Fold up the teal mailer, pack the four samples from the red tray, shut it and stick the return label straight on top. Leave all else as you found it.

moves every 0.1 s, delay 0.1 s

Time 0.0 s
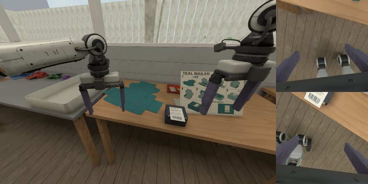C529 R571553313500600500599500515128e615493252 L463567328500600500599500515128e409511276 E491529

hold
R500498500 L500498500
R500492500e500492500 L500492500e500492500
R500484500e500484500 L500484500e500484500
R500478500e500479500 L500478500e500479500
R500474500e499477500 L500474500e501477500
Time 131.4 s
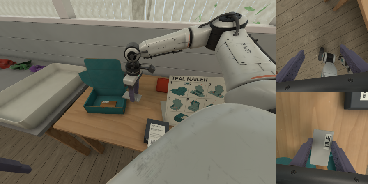C545 R488598339501600500469501405052e560514334 L401593245500600500553500585100e376521174 E464545

R460487499500490501500
R456494508500490501500
R454503515500491501500
R453511520500491501500
R454519522501492501500
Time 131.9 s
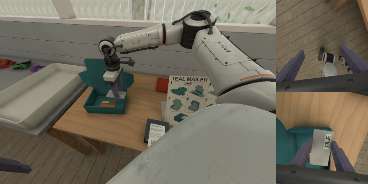C545 R464597344500600499487499401052e537515334 L401593245500600500553500585100e376521174 E464545

R457523521501493501500
R465522517501494501500
R474519513501496501500
R487511508
R496504504
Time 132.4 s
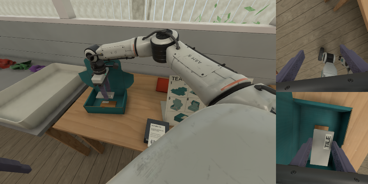C545 R447607351500600499496499400052e518525330 L401593245500600500553500585100e376521174 E464545

hold
hold
R501510501
R501522501
R500533500e494512498
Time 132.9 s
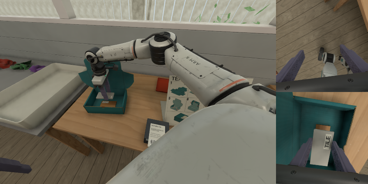C545 R447614352500600500496500400052e517528330 L401593245500600500553500585100e376521174 E464545

R499537500e493516498
R500532500501500500500
R500526500
R500519500
R500513500
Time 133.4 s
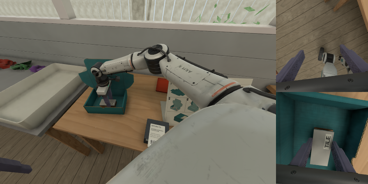C545 R447628351500600500496500400052e514536329 L401594245500600500553500585100e376521174 E464545

hold
hold
R500500500
hold
R500501500500500500534
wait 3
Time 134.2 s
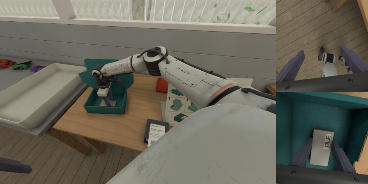C545 R447630352500600500496500400067e514537329 L401594245500600500553500585100e376521174 E464545

R500500500
hold
R500497500
R500486500
R500472500
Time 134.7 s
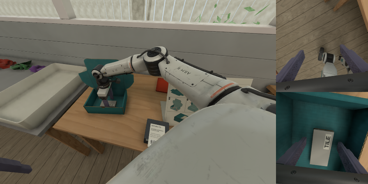C545 R447629351500600500496500400086e515535329 L401594245500600500553500585100e376521174 E464545

R500460500
R501456499
R507464495499499500500
R515476491
R528481485500498499500
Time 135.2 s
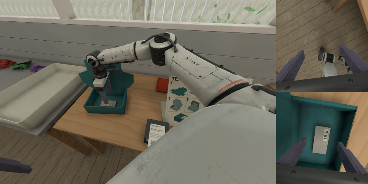C545 R449609350500600500497500400086e522524332 L401594245500600500553500585100e376521174 E464545

R539480480500497499500
R547480481499496499500
R550480486499496499500e549482503
R551481494499495499500
R552482501499495498500
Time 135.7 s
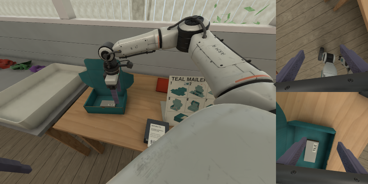C545 R472598342500600501503501400086e548514335 L401593245500600500553500585100e376521174 E464545

R553485510499495498500
R552488518500494498500
R549491526500493498500
R546494531500493498500e533504492
R543499535500493498500e525504493
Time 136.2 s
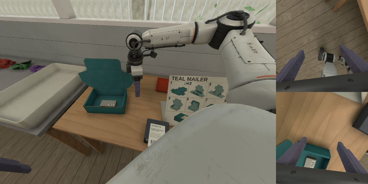C545 R502591352502600501516500401086e573515331 L401593245500600500553500585100e376521174 E464545

R540502538500493498500
R539506540500492498500
R538509541501492498500
R538511540501491498500
R538513538501491498500
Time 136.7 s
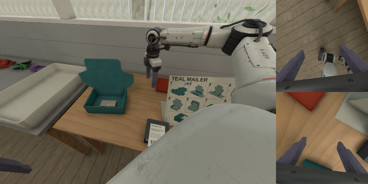C545 R524594374505600501531500405086e581520329 L401593245500600500553500585100e376521174 E464545

R540514536501490498500
R542516533501490498500e505504498
R544517529502489498500
R545516526502489498500
R548517522502489498500
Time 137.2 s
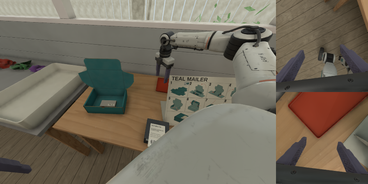C545 R545602390507600503547500412086e585524328 L401593245500600500553500585100e376521174 E464545

R550517518502488498500
R552515513501487498500
R552513510501487499500
R553513508502487499500
R554512505502487498500
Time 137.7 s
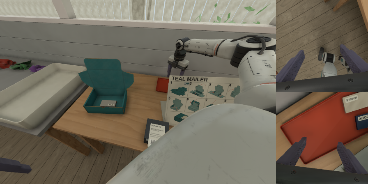C545 R573610398508599507566500425086e593529323 L401593245500600500553500585100e376521174 E464545

R554511503502487498500
R554510501502486498500
R555509499502485498500
R553507498502485498500
R545506498502487498500
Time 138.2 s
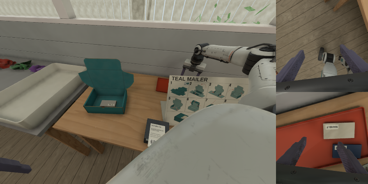C545 R603616399508599513584500445086e601533316 L401593245500600500553500585100e376521174 E464545

R534504499502490499500
R519502499
hold
R500500500500500499500
hold
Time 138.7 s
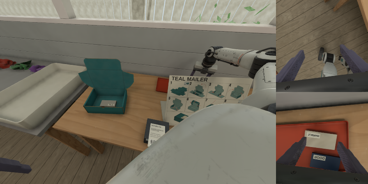C545 R615618398507598516590501455086e603534315 L401593245500600500553500585100e376521174 E464545

hold
R500500500500500500540
R500500500500500500540
R500500500500500500540
R500500500500500500540
R500500500500500500536
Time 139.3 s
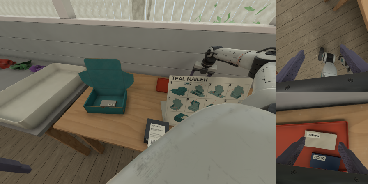C545 R615617398508598516590500456114e603534315 L401593245500600500553500585100e376521174 E464545

hold
hold
hold
R500501501
R499509502
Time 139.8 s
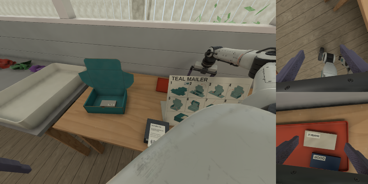C545 R615618398508598516590500456128e603534315 L401593245500600500553500585100e376521174 E464545

R499518503
R499524504
R499525503
R499521501
R500515500
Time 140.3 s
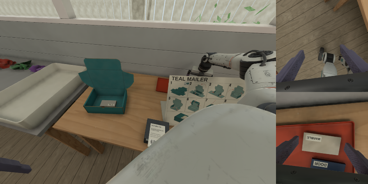C545 R615629399508598516590500456128e598537319 L401593245500600500553500585100e376521174 E464545

R500508500
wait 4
R500500500500500500460
R500500500500500500460
R500500500500500500460
hold
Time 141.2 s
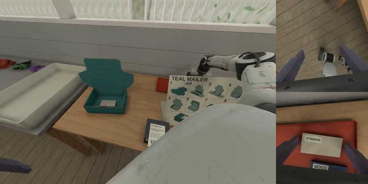C545 R615631400508598516590500456126e597538320 L401593245500600500553500585100e376521174 E464545

R500500500500500500460
R500500500500500500490
R500500500500500500490
R500500500500500500490
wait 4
R497490501500499500500
R491481504
R476478510500497500500
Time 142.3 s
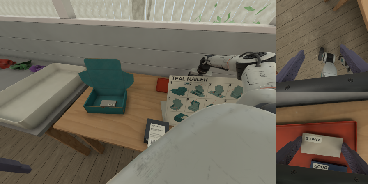C545 R614628400508598516590500456109e598536319 L401593245500600500553500585100e376521174 E464545

R461480515500496500500
R453480517500495500500
R452480516500495500500
R451479515500495500500e480490514 Le500500500
R450479514500495500500
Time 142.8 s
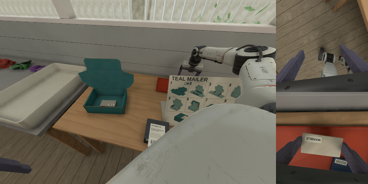C545 R592617408507598516593500464109e590532325 L401593245500600500553500585100e376521174 E464545

R450478512500495501500
R451478510500495501500
R451476508500496500500
R451476506500496500500
R451475503500496500500
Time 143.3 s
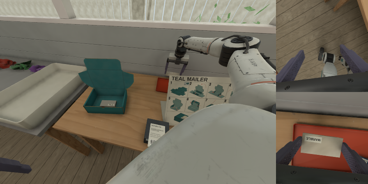C545 R564605414505598517596500472109e579527331 L401593245500600500553500585100e376521174 E464545

R451475501500496500500
R451474499500496501500
R452473495500496501500
R453472492500496500500e480484503
R454472489500496500500e480484503
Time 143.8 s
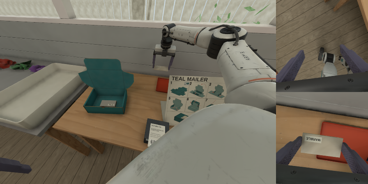C545 R537590413503598517598500480109e567520334 L401593245500600500553500585100e376521174 E464545

R456472485500497500500e484485501
R458472481500497500500e487484499
R460471476499497500500
R462472472499497501500
R466473468500497501500
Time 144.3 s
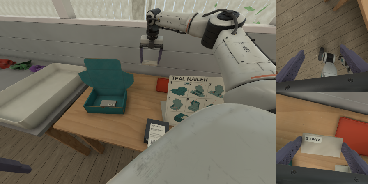C545 R514575402503598517599500485109e560511333 L401593245500600500553500585100e376521174 E464545

R470474463500497500500
R474476459499497500500
R477479455499498500500
R482486452499498500500e508487493
R485492450
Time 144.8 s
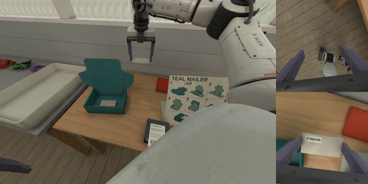C545 R499562380502598518600500490109e563504330 L401593245500600500553500585100e376521174 E464545

R486503453499498501500
R485514458
R480525467499499500500
R473532475499499500500
R467537482499498500500e471505507
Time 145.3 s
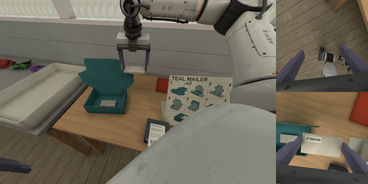C545 R488570357501598518600500493109e561504330 L401593245500600500553500585100e376521174 E464545

R464538488e467505506
R461537493
R459536495500499501500
R457534497
R456533499500499501500
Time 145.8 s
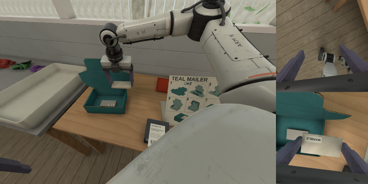C545 R466591353501599517600500495109e539510333 L401593245500600500553500585100e376521174 E464545

R455532499
R456530500
R462525500
R471519501
R484510501
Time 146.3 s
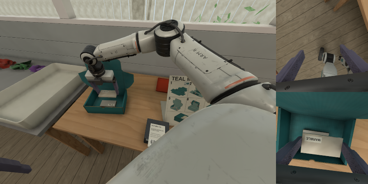C545 R446605352501599517600500496109e516521329 L401593245500600500553500585100e376521174 E464545

hold
hold
hold
R500514501
R500529501
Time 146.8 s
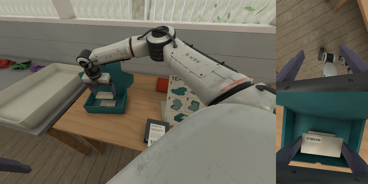C545 R444607352500598517600501496109e515523329 L401593245500600500553500585100e376521174 E464545

R500538500
R500537500
R500530499
R500519500
R500508500
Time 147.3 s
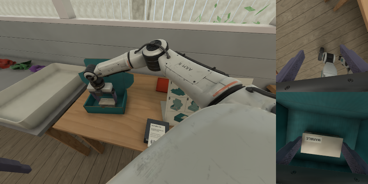C545 R444626352500599517600500496109e513533328 L401593245500600500553500585100e376521174 E464545

R500502500
hold
hold
R500499500500500500515
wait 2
R500500500
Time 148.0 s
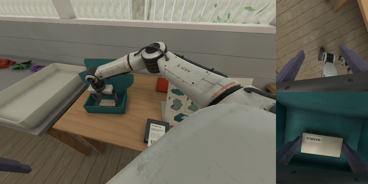C545 R444626352500598517600500496124e512533328 L401593245500600500553500585100e376521174 E464545

hold
hold
R500492500
R500478500
R501466500e503477501
R502461499500501500500e504475501
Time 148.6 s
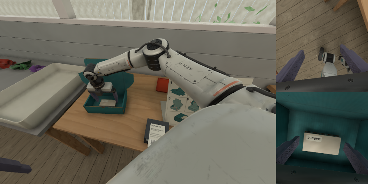C545 R444618352500598517600501496124e514527328 L401593245500600500553500585100e376521174 E464545

R506465497500506499500
R513475495499512500500
R519484493499517500500
R521487493499519500500
R521489493499519500500
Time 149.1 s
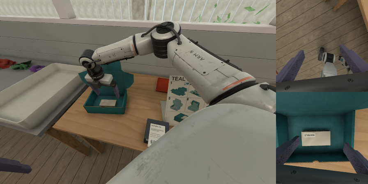C545 R451605349504599516596501472124e520518330 L401593245500600500553500585100e376521174 E464545

R522489493499519500500
R523489492499519500500
R524490493499519499500
R524490494499519499500
R524491493499519500500
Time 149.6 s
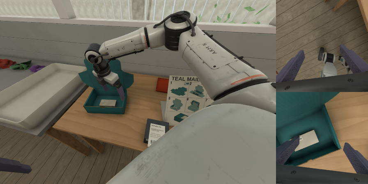C545 R465598345510599512577500437124e530513332 L401593245500600500553500585100e376521174 E464545

R525491494500519500500
R526491495500519500500e521488500
R526492496499519500500
R527493496499519500500
R527494498499519500500
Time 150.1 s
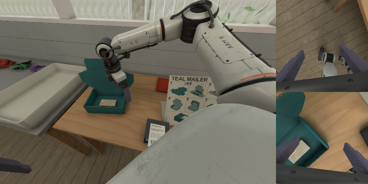C545 R480594343512599508550501413124e542508333 L401593245500600500553500585100e376521174 E464545

R528494499499519500500
R529496502500519500500
R528497504500518500500
R528498507500518500500
R528499510500519500500
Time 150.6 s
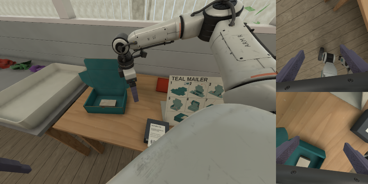C545 R495592345513599503516501401124e557508332 L401593245500600500553500585100e376521174 E464545

R528501513499519501500
R526502516500519501500
R525503518500519500500
R523504520500519500500
R523505521500519500500e516512499
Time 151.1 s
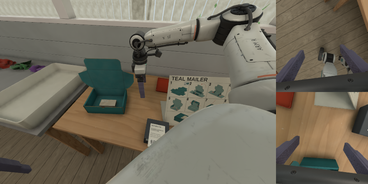C545 R508593353512599498482500402124e569511331 L401593245500600500553500585100e376521174 E464545

R523506523500518500500e514512499
R523506523500518500500e512508498
R523506523501519500500e510506498
R524507523501519500500e510507498
R525508522501519500500e509506498
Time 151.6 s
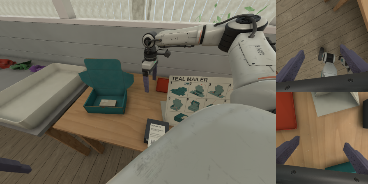C545 R522597367510599494445500416124e576517330 L401593245500600500553500585100e376521174 E464545

R526508521501519501500e512509497
R527507520501519501500e513513497
R530508519501519500500
R531508517501518500500
R532508515501518500500
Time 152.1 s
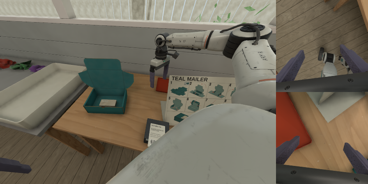C545 R536601377506599492421500438124e583522328 L401593245500600500553500585100e376521174 E464545

R534509513500519500500
R536509511500519500500
R537509509501519500500
R538509507501519500500
R540509506501518500500
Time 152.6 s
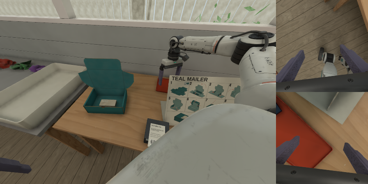C545 R556606382502600491404500471124e591526324 L401593245500600500553500585100e376521174 E464545

R541509504501518500500
R542509502501519499500
R543509500501519499500
R544509498501519500500
R545509497501519500500
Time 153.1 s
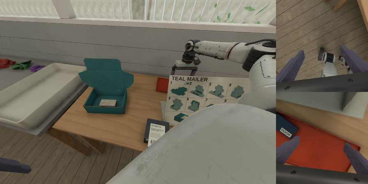C545 R580611383499600492400500507124e600530317 L401593245500600500553500585100e376521174 E464545

R546510496500519500500
R548511494500518499500
R549511492501518499500
R546509492501517500500
R539508493500515500500
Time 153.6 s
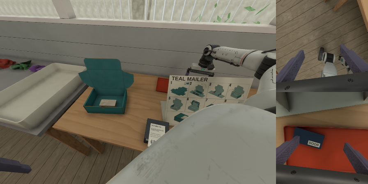C545 R608617379496600494410499543124e607534310 L401593245500600500553500585100e376521174 E464545

R526505495500509499500
R511502498500504499500
hold
hold
R500500500
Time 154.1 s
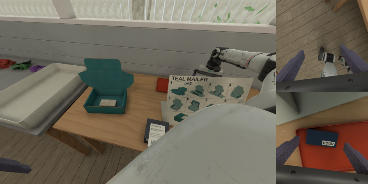C545 R613618378496600494413500549124e608534310 L401593245500600500553500585100e376521174 E464545

R500506500500500500496
R500516499
R500523499
R500525500
R501522500
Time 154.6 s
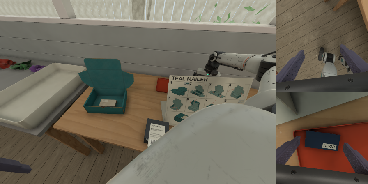C545 R613627378496600494413500549120e606535312 L401593245500600500553500585100e376521174 E464545

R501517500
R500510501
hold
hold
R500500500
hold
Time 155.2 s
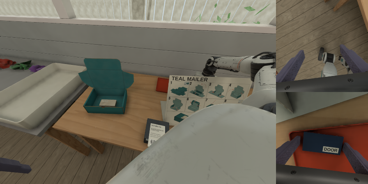C545 R613632378496600494413500549120e604535314 L401593245500600500553500585100e376521174 E464545

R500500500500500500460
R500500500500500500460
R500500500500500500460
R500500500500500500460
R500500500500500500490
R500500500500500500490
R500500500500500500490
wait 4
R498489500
